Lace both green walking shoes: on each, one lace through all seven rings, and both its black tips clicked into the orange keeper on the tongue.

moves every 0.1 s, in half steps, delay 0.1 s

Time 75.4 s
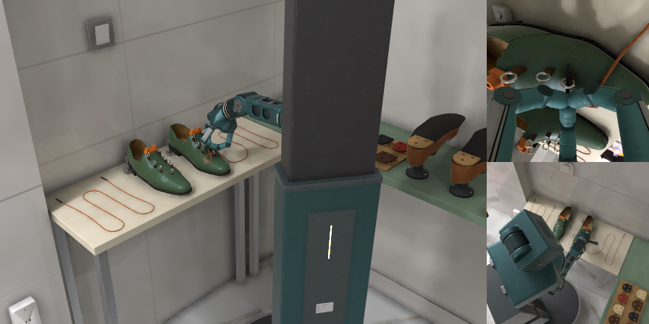C529 R470715659455589509535527410000t500493638i507504638m494504636e542652588

Rt500493499i505503499m494503500
R506490498t500493500i506503500m494504501
R509478496t500495500
R514470496i502501500
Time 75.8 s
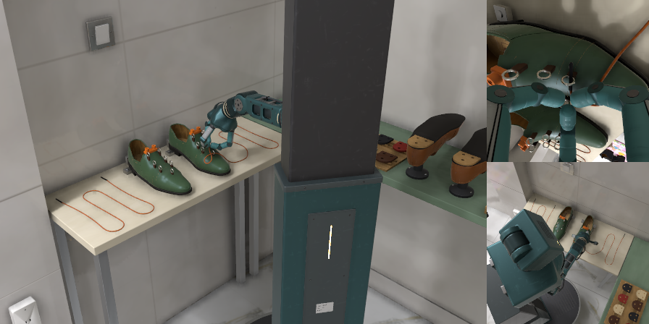C529 R470713659455589509535527410011t500486637i512507637m489507636e542652588

R513472494
R508482497
hold
hold
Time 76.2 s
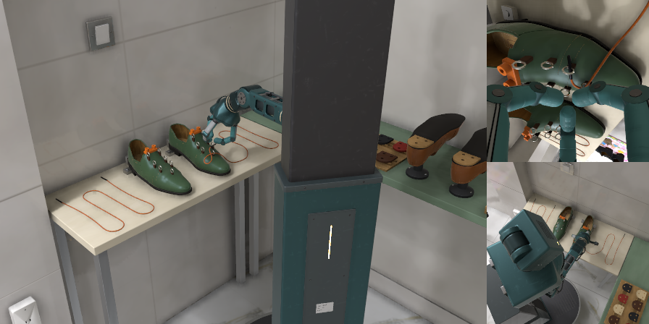C529 R472709658455589509535527410013t500485636i513507636m487507637e544652585

hold
hold
hold
hold
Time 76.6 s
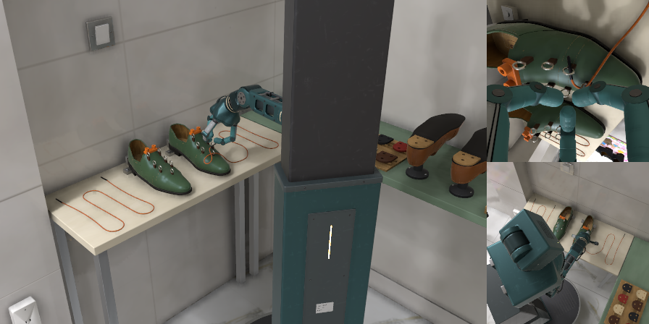C529 R472709658455589509535527410013t500485636i513507636m487507637e544652585

hold
hold
hold
hold
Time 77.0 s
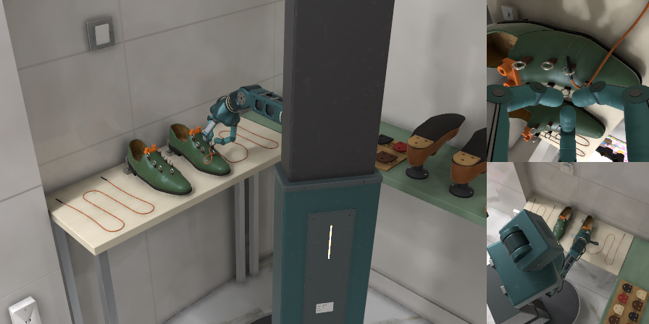C529 R472709658455589509535527410013t500485636i513507636m487507637e544652585

hold
hold
hold
hold
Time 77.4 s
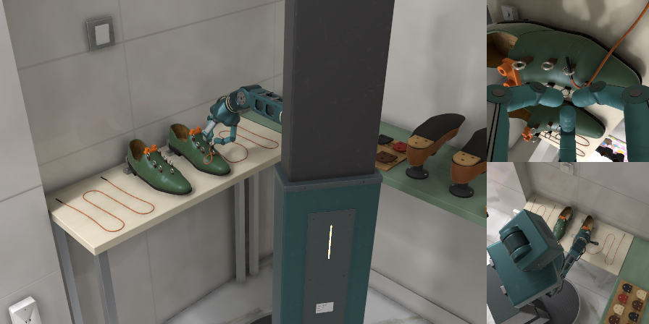C529 R472709658455589509535527410013t500485636i513507636m487507637e544652585

R506500506490512507500t500499500i501501500m499501500
R510504512481524515500
R514512522465544527500
R515522531455560537500
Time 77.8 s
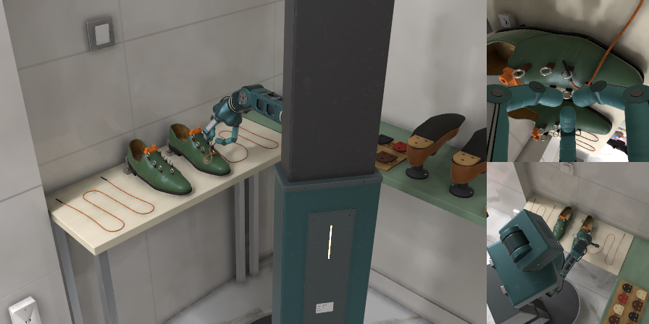C529 R473709659450586506523520405015t500485636i513508636m486508637e543652585

R518526536445568540500
R518526536445568540500
R511524528453560535500
R499526517462546527500
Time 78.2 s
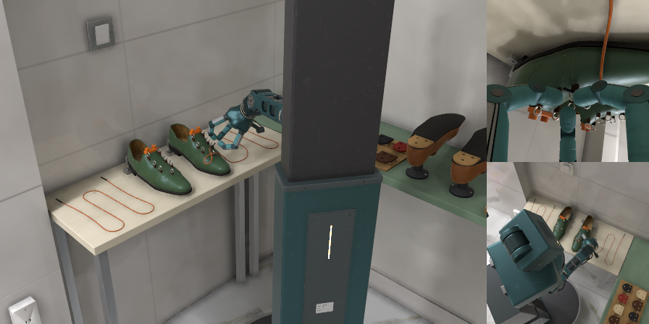C529 R476714666430571505476483404015t500485636i514508636m486508637e540652589

R489520505478526514500
R483514496492510505500
hold
R495502496t500503500i498499500m503498500
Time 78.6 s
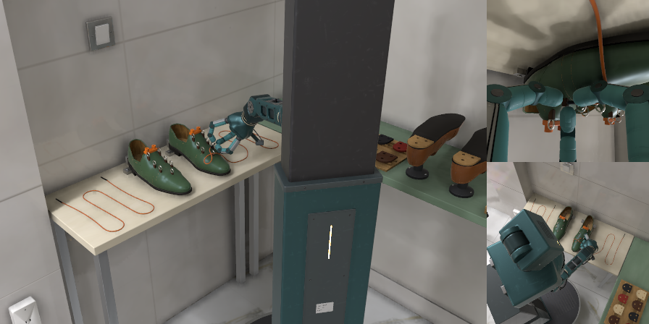C529 R474718667424565507464467413015t500484636i513508636m486508637e539652592

Rt500505500i496498500m505497499
Rt500505500
Rt500504500i496498500m505497500
Rt500504500i496498500m504498500
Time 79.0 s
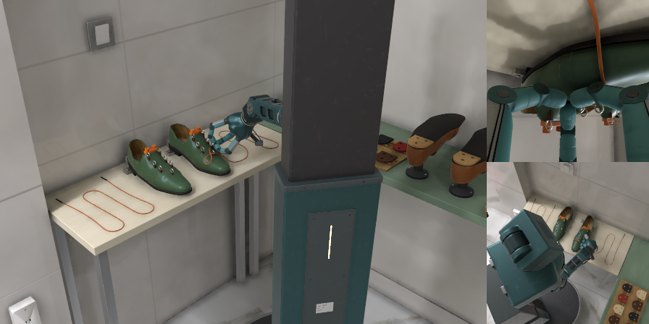C529 R474718667424565507464468413006t500490636i510506636m491505636e539652592

Rt500504500i500500499m499500500
Rt500502500i501501500
Rt500502497i495497496m505497496
R501500502t500503497i493496496m508496496
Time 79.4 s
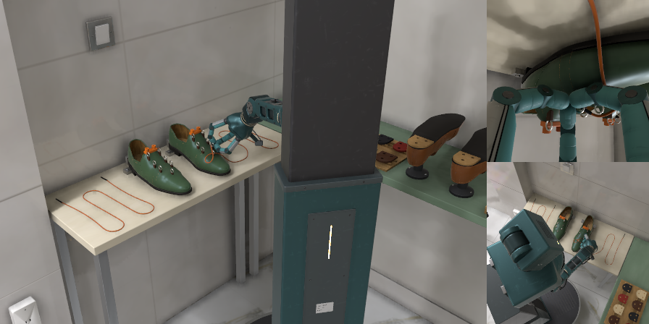C529 R473718667424565507464468413003t500493637i510506636m491505637e539652592

R505500511503502498500i493496496m508496496
R509500521505506497500t500502499i495497497m505497497
R512502526506508494500
R514502525506508494500
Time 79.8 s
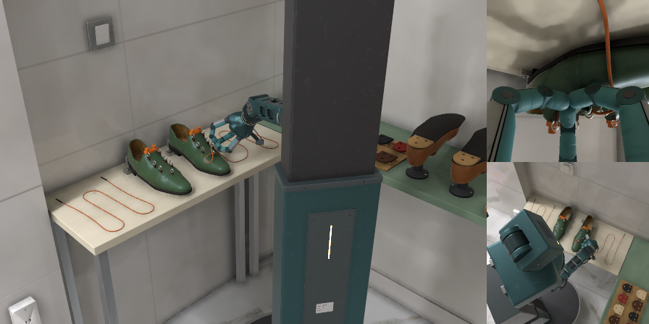C529 R475718670425566511461470413000t500493635i508505637m493504637e539652592

R508500516
hold
hold
hold
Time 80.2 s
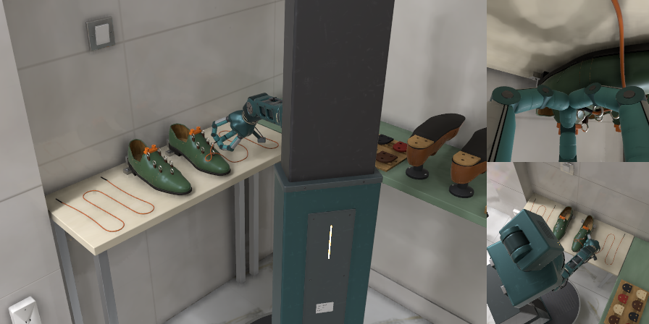C529 R476718673427567514458473413000t500493636i508505637m493504637e538652593

R511504510498504497500
R525506520494512494500
R547512522482528488500
R568516513474542481500
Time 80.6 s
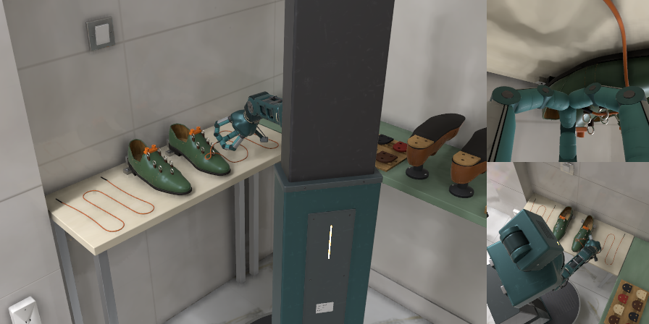C529 R479719675430569516453471417000t500493636i508505637m493504637e538652594

R583520506470550479500
R587520498468548480500
R588520493466544481500
R589516490465538482500
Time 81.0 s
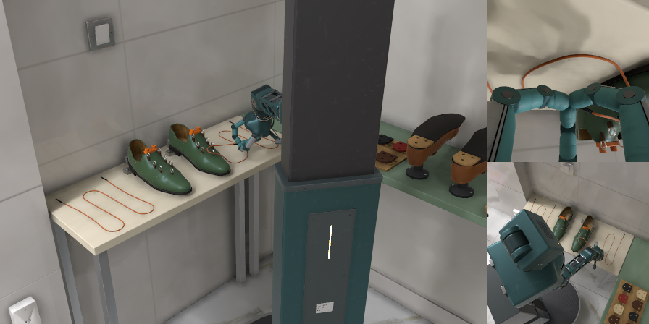C529 R497723676446582520425464444000t500493636i508505637m493504637e538652595

R588514486464532481500
R584512479463526476500
R559508466465518468500
R526504455469508463500
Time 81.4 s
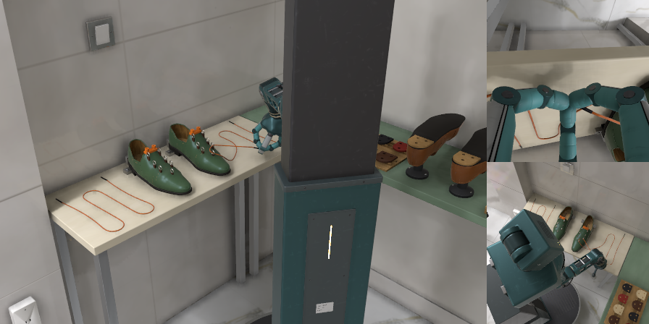C529 R515726672463592508410466472000t500493636i508505637m493504637e537652599

R478508455479498464500
R446518461490494470500
R446524475498494482500
R466524488t500501499i496497497m504498497
